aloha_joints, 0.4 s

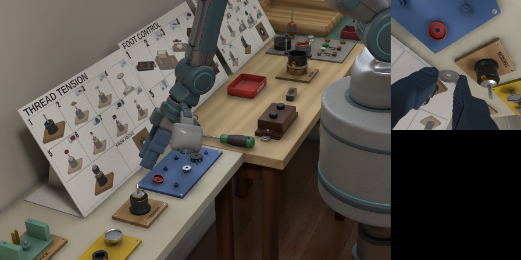R joints -33 44 121 -29 -19 23, 496 349 96, 35 41 -84, -66 74 9, 26. Torso joints 262. Camera -345 1442 915, 47 -74 -47, -86 -51 -5
[-0.577, 0.759, 2.108, -0.501, -0.325, 0.399, 0.29, 0.262]

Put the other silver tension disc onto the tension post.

[-0.703, 0.748, 2.022, -0.640, -0.248, 0.577, 0.22, 0.262]
